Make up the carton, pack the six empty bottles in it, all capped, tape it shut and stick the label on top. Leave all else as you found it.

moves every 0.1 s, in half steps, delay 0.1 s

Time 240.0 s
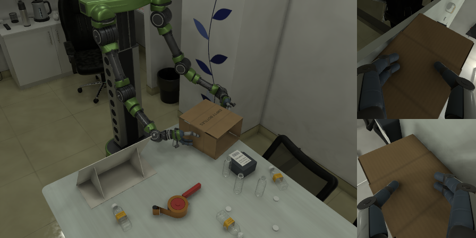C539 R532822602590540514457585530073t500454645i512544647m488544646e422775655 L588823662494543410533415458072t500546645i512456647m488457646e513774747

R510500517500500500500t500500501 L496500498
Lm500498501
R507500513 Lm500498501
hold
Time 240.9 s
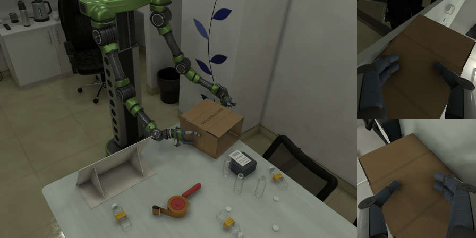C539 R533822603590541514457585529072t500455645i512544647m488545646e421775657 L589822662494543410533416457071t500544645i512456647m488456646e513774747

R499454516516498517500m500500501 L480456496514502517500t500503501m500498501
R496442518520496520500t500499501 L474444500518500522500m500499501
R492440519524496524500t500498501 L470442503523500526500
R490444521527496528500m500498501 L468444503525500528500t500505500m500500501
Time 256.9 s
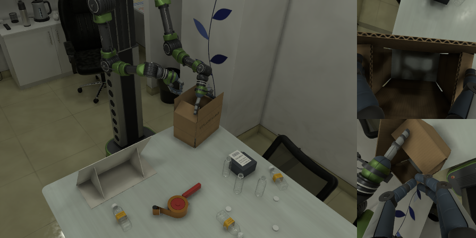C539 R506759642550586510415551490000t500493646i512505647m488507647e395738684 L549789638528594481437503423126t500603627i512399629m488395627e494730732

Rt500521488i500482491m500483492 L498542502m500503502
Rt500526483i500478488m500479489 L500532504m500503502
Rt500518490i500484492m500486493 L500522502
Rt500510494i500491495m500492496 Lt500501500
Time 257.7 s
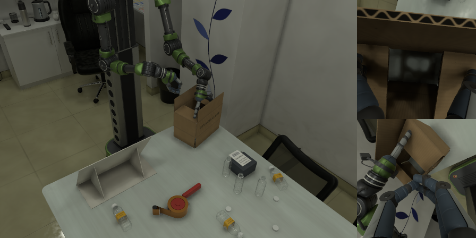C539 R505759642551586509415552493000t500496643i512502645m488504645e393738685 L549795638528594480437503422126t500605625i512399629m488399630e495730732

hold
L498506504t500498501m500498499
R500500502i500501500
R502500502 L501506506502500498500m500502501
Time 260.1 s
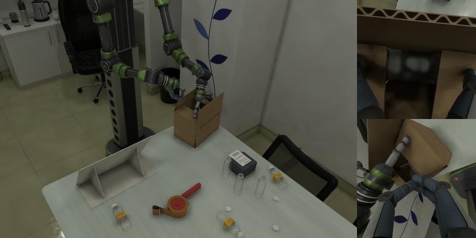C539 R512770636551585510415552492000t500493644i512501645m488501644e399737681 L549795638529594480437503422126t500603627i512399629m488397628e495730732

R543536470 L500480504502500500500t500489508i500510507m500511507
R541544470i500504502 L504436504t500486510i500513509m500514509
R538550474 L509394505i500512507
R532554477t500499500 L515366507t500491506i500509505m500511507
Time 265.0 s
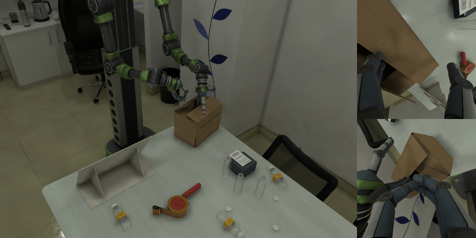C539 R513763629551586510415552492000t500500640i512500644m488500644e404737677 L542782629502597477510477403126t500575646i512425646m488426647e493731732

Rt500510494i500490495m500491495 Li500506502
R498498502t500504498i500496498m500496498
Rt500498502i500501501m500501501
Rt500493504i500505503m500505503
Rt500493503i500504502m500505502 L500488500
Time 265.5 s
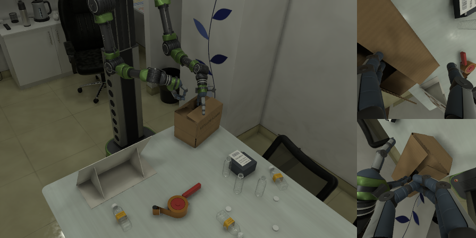C539 R513763629551586510415552492000t500498641i512502645m488502645e404737677 L542782629502597477509477403126t500575646i512426646m488426647e493731732

L502464498i500506503
Ri500503501 L507434493
L515412489
Rt500510495i500492496m500491496 L517416486
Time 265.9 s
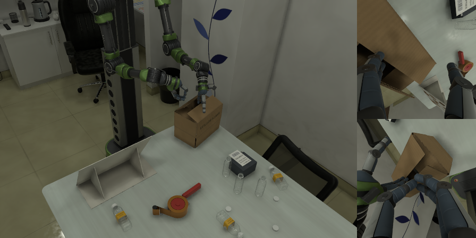C539 R513763629551586510415551492000t500492643i512505647m488506646e404737677 L543774628502597477509477403126t500575646i512429648m488426647e493730731

Rt500522487i500482490m500482490 L511442491
Rt500526482i500478486m500478487 Li500500499
Rt500518489i500484491m500485492 Li500497498
Rt500509495i500491495m500491496 Li500495498
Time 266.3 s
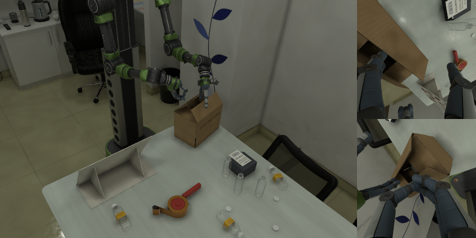C539 R513763629551586510415551492000t500501639i512500643m488500643e404737677 L545767627502597476509476403126t500575646i512430648m488426647e495729729

Rt500503499i500496499m500497499
Rt500497502i500501501m500501501
Rt500492504i500505503m500506503
Rm500505502 L500492504488498503500
L501480510469496509500
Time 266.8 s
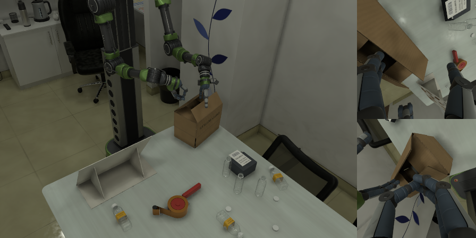C539 R513763629551586510415551492000t500497641i512503646m488504646e404737677 L545767627502597475509475404126t500575646i512426647m488426647e495729729

L499472516452496519500
Rt500504498i500496498m500497498 L496470524442498525500
Rt500517491i500486493m500486493 L497472528441498532500
Rt500526483i500478486m500478487 L497476528441498534500
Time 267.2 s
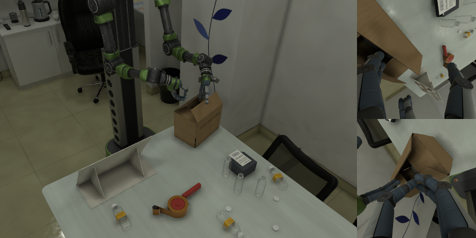C539 R513763629551586510415552492000t500496641i512502646m488504645e404737677 L544763629491586449516451414126t500575646i512426647m488426647e492733739

Rt500522485i500481488m500481489 L498476526441494536500
Rt500513492i500487493m500488494 L500476526441490536500
Rt500506497i500493497m500494497 L506474526443484535500
Rt500501500i500498500m500499500 L510478525447478535500
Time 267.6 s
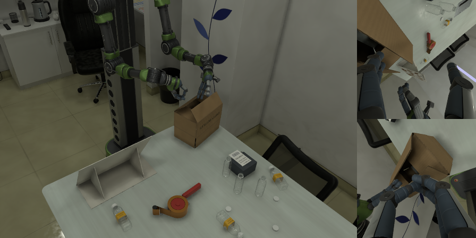C539 R513763629551586510415551492000t500501639i512500644m488501644e404737677 L544759632480566427528433432126t500575646i512426647m488426647e489735747

R498498502t500495503i500503502m500503502 L512482525455472534500
Rt500493503i500504502m500505502 L512490521463468534500
Rt500493503 L510498517471466533500
Rt500494502i500503501 L507506513479464532500
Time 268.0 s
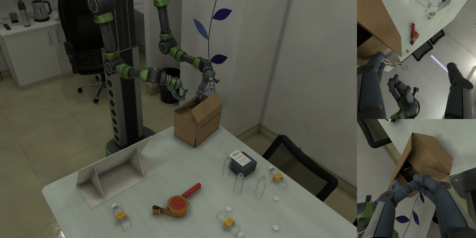C539 R513763629551586510415551492000t500497641i512502646m488504646e404737677 L547756635482542411550426455126t500575646i512426647m488426647e484736752

L503508510488470527500
Rt500503498i500497498m500496498
Rt500516491i500487493m500486493
Rt500526484i500478487m500478488
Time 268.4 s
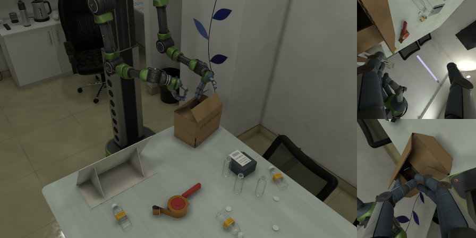C539 R513763629551586510415551492000t500494642i512503646m488505645e404737677 L548757636491534406566432469126t500575646i512426647m488426647e480737755

Rt500491504i500504502m500502502 L498500500
Rt500490505
Rm500505503
Rt500494503
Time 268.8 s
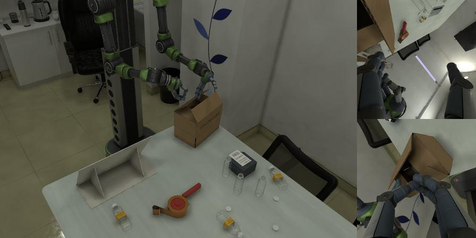C539 R513763629551586510415551492000t500493643i512504647m488504646e404737677 L548757636491534406567432469126t500575646i512426647m488426647e480737755

Rm500501501 L500496500498498502500
Rt500500501 L504492498498492504500
Ri500499500m500499500 L510486495501484510500
Rt500497501 L513482493501476516500
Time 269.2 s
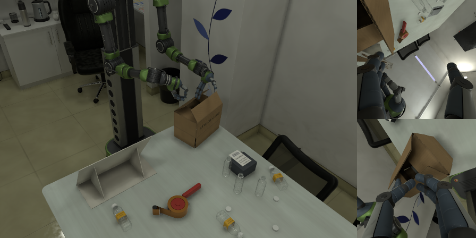C539 R513763629551586510415551492000t500490645i512506647m488506647e404737677 L549756636494533406569433472126t500575646i512426647m488426647e480737755

Rt500509495i500490495m500490495 L515480493502468522500
Rt500521488i500481490m500481490 L514478495503462528500
Rt500528481i500476485m500476485 L510482497505460534500
Rt500521486i500482489m500482489 L502488502507460537500
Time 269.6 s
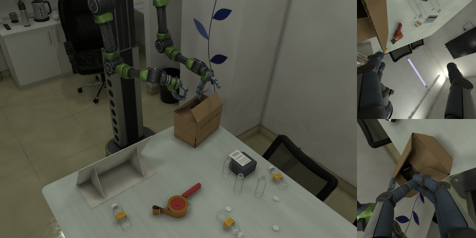C539 R513763629551586510415551492000t500495642i512499644m488499644e404737677 L551754635505534406580442483126t500575646i512426647m488426647e478737756

Rt500513492i500488493m500488493 L495494509509462537500
Rt500506497i500494497m500494497 L487500513509466535500
Rt500500501i500499500m500499500 L483502514509472531500
Rt500494503i500504502m500504502 L483504512506480526500
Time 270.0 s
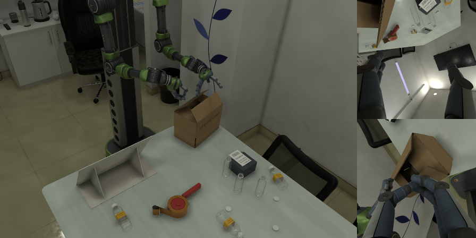C539 R513763629551586510415551492000t500497640i512498644m488498644e404737677 L551753636516541410592461499126t500575646i512426647m488426647e476737757

Rt500492503i500505502m500505502 L487502509506486518500
hold
hold
Ri500502501 L496500502
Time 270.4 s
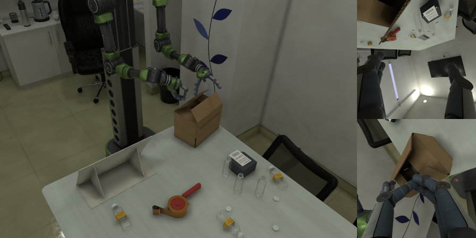C539 R513763629551586510415551492000t500490643i512503646m488503646e404737677 L549754637519545413595470505126t500575646i512426647m488426647e476737758

Rt500510495i500492496m500492496
Rt500522487i500483490m500483490
Rt500526483i500478487m500479487
Rt500518490i500485492m500485492
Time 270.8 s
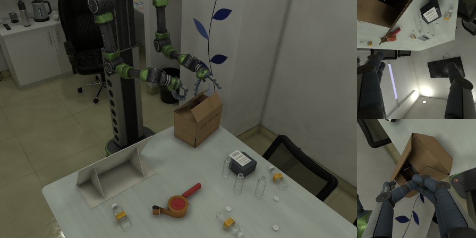C539 R513763629551586510415551492000t500498639i512498643m488498643e404737677 L549754637519545413595470505126t500575646i512426647m488426647e476737758

Rt500508496i500492496m500492496 L500498502498500502500
Rt500502500i500497499m500497499 L507494505499494514500
Rt500497502i500502501m500501501 L511490511499488528500
Rt500491504i500506503m500506503 L515490515496486541500
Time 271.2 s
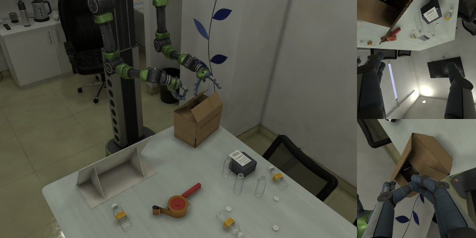C539 R513763629551586510415551492000t500497640i512499644m488499644e404737677 L550754637519546413596473507126t500575646i512426647m488426647e476737757

Rm500505502 L516494517494490547500
L518498516487500549500
Rt500497501 L518498516480508548500
Rt500511495i500491495m500491495 L513498513481508536500
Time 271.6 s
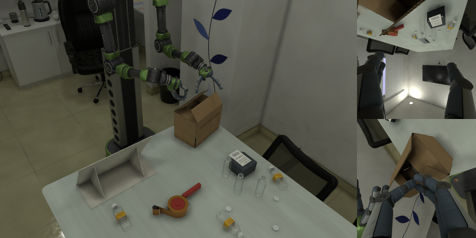C539 R513763629551586510415552492000t500489643i512504647m488504646e404737677 L552753640511546412599499511126t500575646i512426647m488426647e478737756

Rt500523488i500482490m500482490
Rt500526484i500478487m500478487 L500496504
Rt500517489i500485491m500485491
Rt500508495i500491495m500491495
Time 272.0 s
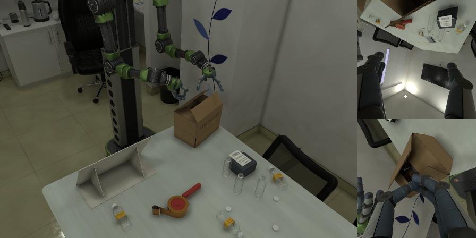C539 R513763629551586510415551492000t500498639i512498644m488498643e404737677 L554753641503541409599512508126t500575646i512426647m488426647e479737755

Rt500502499i500497498m500496498
R482504484505514493500t500497502i500503502m500503502
R452514454512538481500t500474509i500531509m500531509
R421522425515562470500t500445509i500554508m500554508
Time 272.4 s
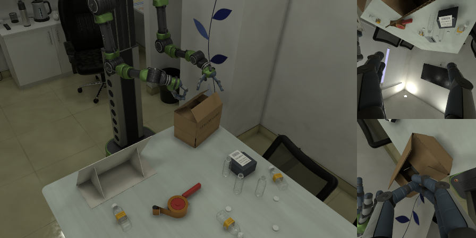C539 R512763628552585509415553495000t500495641i512501645m488501645e401737678 L554753641503541409599512508126t500575646i512426647m488426647e479737755

R401528409515578464500t500438503i500567500m500565501
R410524420509570471500t500454497m500547496
R441516449504548484500t500477495m500527494
R472506477m500510496
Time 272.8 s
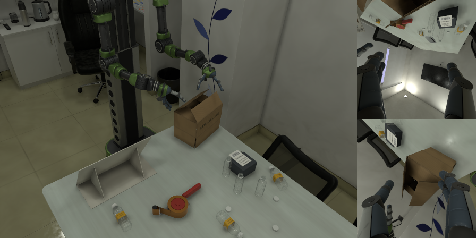C539 R498767614567574491432566532122t500430646i512569648m488568649e391737689 L553752641503541409599512508126t500575646i512426647m488426647e479737756

hold
Ri500501499
hold
R498498502
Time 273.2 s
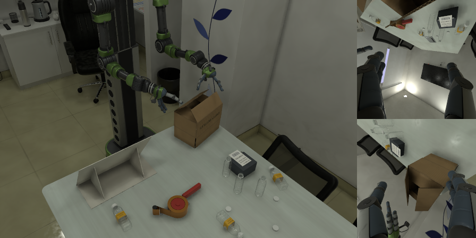C539 R497768613567573489433566534126t500427645i512572647m488571647e390737689 L554753641503541409599512508126t500575646i512426647m488426647e479737755

Rt500501500i500499499m500499499
Ri500499500m500499500
R498496502
hold
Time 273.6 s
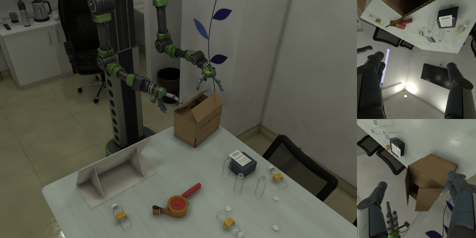C539 R497767613567573489433566534125t500428645i512571647m488570647e390737689 L553753641503541409599512508126t500575646i512426647m488426647e479737755

hold
hold
hold
R496500500500502498500
R493500495500506498500
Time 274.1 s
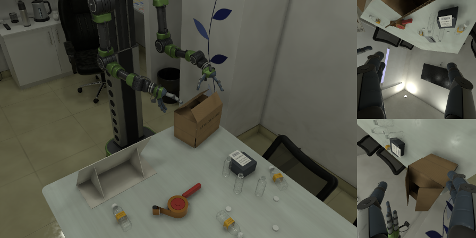C539 R497767613567573489433566534125t500428645i512571647m488570647e390737689 L554753641503541409599512508126t500575646i512426647m488426647e479737755

R490504481500516496500
R483508463497526494500
R471512446497540492500
R456516434495552490500
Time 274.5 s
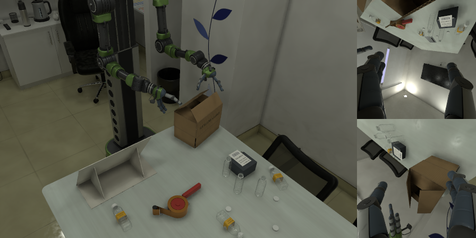C539 R495768609567572482438568540125t500428645i512571647m488570647e389737690 L554753641503541409599512508126t500575646i512426647m488426647e479737755

R439518425493560489500
R423522423491566489500
R407522424491570489500
R397520431489572491500
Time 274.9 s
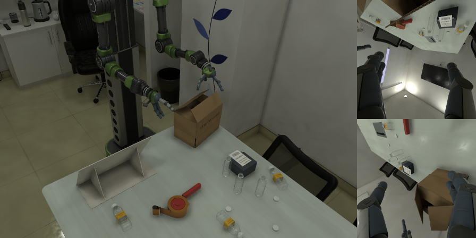C539 R484771595560566455461573556125t500428645i512571647m488570647e386737694 L554753641503541409599512508126t500575646i512426647m488426647e479737755

R392518442489568491500
R395516453487560493500
R405512467489552495500
R424510479492540497500
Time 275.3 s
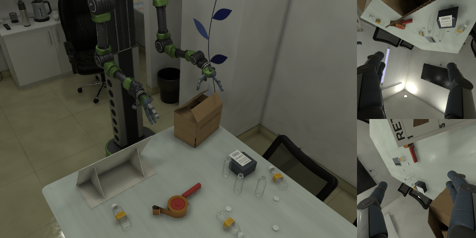C539 R469774586546561435483577561125t500428645i512571647m488570647e383736697 L554753641503541409599512508126t500575646i512426647m488426647e479737755

R449506489494526499500
R472502497496514500500
R488500499
hold
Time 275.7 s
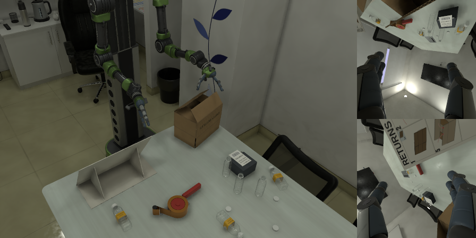C539 R460775584536558427493579560125t500428645i512571647m488570647e383736697 L554753641503541409599512508126t500575646i512426647m488426647e479737755

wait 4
R500498502
hold
hold
hold
R464502479495526494500
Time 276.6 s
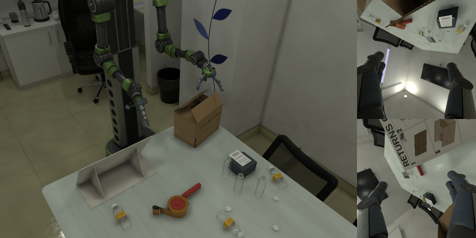C539 R460775584536558427493579560125t500428645i512571647m488570647e383736697 L554753641503541409599512508126t500575646i512426647m488426647e479737755

R428504457491552489500
R396504439489574485500
R384502436488582483500
R378500439490588481500
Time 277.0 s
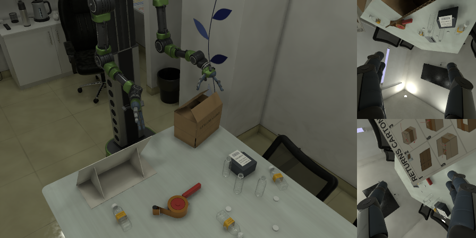C539 R447775575514553416517582554125t500428645i512571647m488570647e386737694 L554753641503541409599512508126t500575646i512426647m488426647e479737755

R376498441492590477500
R372496446497594472500
R371494450501596468500
R369494454504598461500
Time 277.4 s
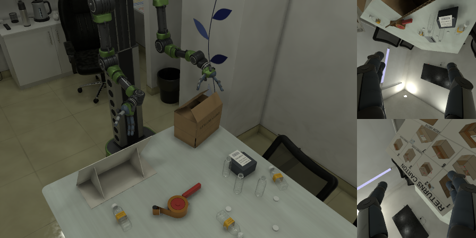C539 R426775566479551416552578535125t500428645i512571647m488570647e395738684 L554753641503541409599512508126t500575646i512426647m488426647e479737755

R367494456508600457500
R368496460511600451500
R368494460515600444500
R370490462516598438500
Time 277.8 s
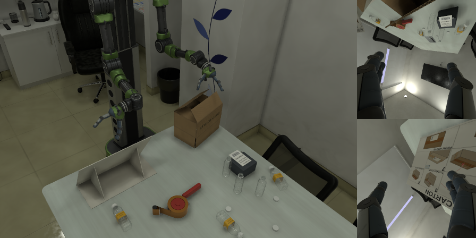C539 R404775560454563438580560501125t500428645i512571647m488570647e403736669 L554753641503541409599512508126t500575646i512426647m488426647e479737755

R368486462518594432500
R368480462519590428500
R366476464521584422500
R364472468522578418500
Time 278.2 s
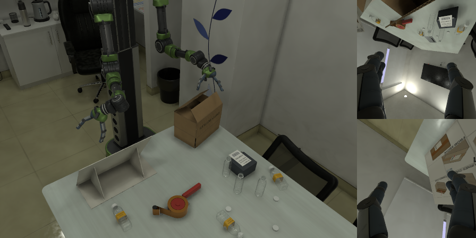C539 R383773554460586469588527461125t500428645i512571647m488570647e402730649 L554753641503541409599512508126t500575646i512426647m488426647e479737756

R369468474522568418500
R404474485516546438500
R445482493
R482492502
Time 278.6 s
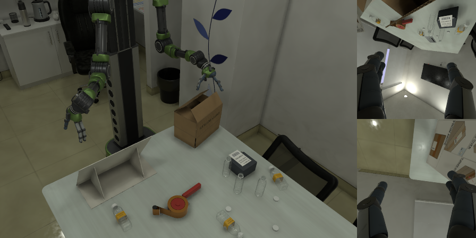C539 R366770551489599487577500437125t500428645i512571647m488570647e391722634 L553752640503541409599512508126t500575646i512426647m488426647e479737756

hold
hold
hold
hold
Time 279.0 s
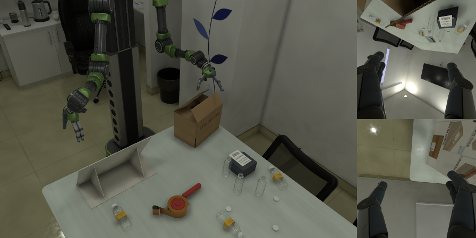C539 R367770551489599487577500436125t500428645i512571647m488570647e391722633 L554753641503541409599512508126t500575646i512426647m488426647e479737756

L498498502
B504499503
B511499508
B520498513
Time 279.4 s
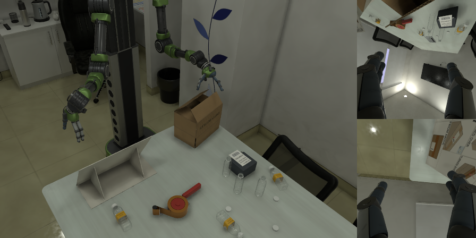C539 R368770550490599487578500437125t500428645i512571647m488570647e393722631 L555752641504541409599512509126t500575646i512426647m488426647e479737755

R506500497500502500500 B528497519
R508500497 B535496524
B541496529
B547496532
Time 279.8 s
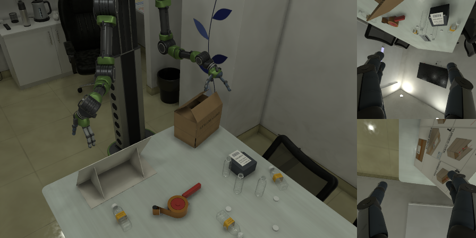C539 R390770536490599486581500442125t500428645i512571647m488570647e409722619 L570753639509541409598512516126t500575646i512426647m488426647e487737748

B552496535
B555495538
B557495540
B559495541
